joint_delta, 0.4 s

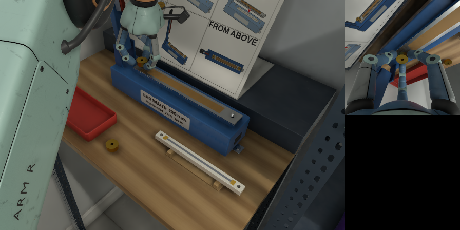R joints -6 41 59 3 69 -169, 622 86 102, 3 7 -100, -100 10 -2, 28, tips 0 -22 147, 19 10 146, -19 10 146. Torso joints 239. Base. Camera 48 -141 517, 70 17 -70, 28 -96 4

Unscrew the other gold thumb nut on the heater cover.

R500500500500500502504t500498500i502502500m499501500 B500500500
